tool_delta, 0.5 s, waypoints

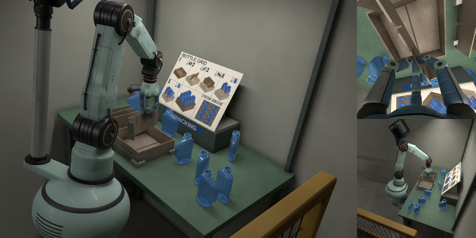R -76 623 1354, 0 100 0, 6 0 100, 0, tips 0 -7 146, 9 5 147, -6 2 146. Base. Camera 805, 4 43 90, 99 -10 0

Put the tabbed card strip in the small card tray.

R500499537498507495500t500512493i482489488m515493490 B500500500
